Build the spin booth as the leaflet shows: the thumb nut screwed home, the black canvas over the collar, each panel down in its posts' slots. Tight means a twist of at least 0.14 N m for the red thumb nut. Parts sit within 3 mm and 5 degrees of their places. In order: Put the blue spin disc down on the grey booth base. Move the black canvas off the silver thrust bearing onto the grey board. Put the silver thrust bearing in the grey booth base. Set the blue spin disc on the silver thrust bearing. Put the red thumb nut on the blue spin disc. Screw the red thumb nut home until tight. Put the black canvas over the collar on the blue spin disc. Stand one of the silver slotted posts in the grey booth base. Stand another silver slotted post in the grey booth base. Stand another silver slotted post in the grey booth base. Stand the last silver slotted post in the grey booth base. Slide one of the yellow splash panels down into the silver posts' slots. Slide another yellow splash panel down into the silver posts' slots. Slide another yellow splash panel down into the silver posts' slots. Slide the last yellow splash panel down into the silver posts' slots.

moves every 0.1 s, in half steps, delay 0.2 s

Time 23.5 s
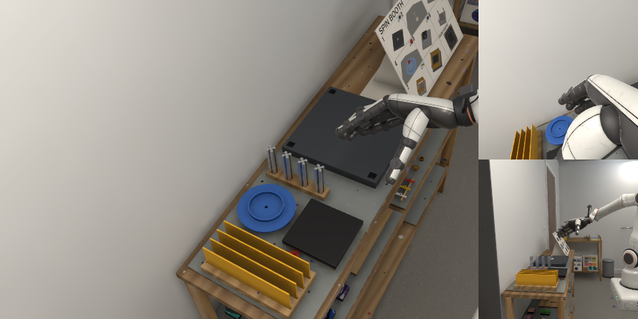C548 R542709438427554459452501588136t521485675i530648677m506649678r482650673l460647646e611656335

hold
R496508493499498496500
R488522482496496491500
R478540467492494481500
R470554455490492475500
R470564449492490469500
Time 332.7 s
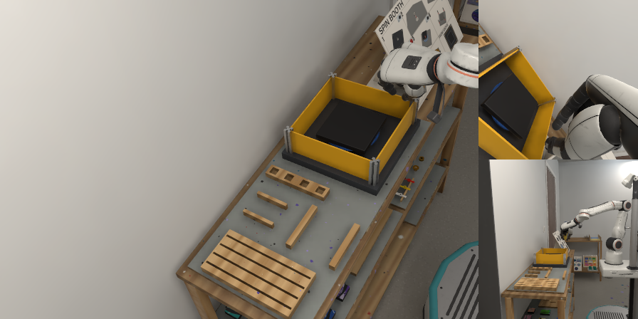C548 R574729506513588545419484556004t521548677i523585678m509561606r486557594l470555585e697659448

hold
hold
hold
hold
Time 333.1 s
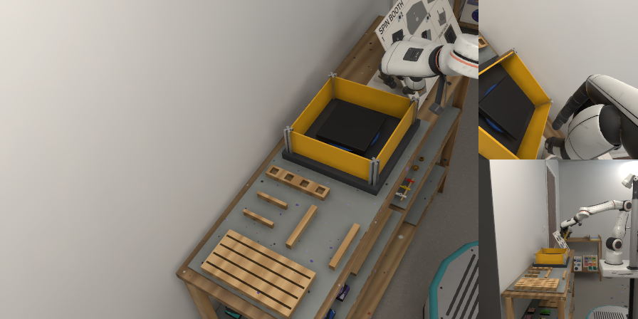C548 R574726507512589545419483556004t521548677i523585678m509561606r486557594l470555585e698659448

R500502500
hold
hold
hold
hold
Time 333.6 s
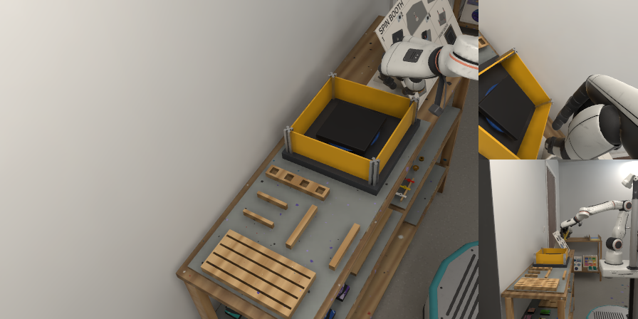C548 R574727507512589545419483556004t521548677i523585678m509561606r486557594l470555585e697659448

hold
hold
hold
hold
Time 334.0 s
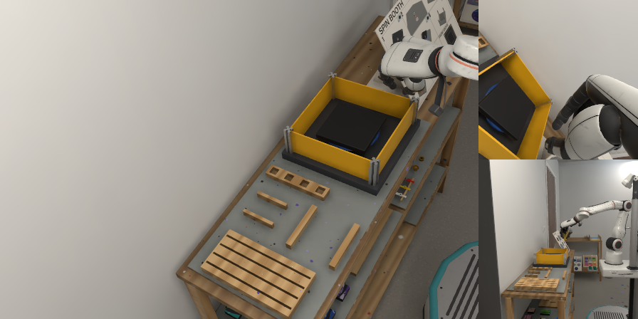C548 R574727507512588545419483556004t521548677i523585678m509561606r486557594l470555585e697659448

hold
hold
hold
hold
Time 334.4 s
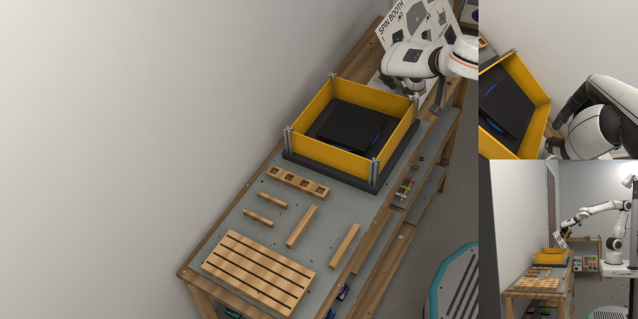C548 R574727507512588545419483556004t521548677i523585678m509561606r486557594l470555585e697659448

done
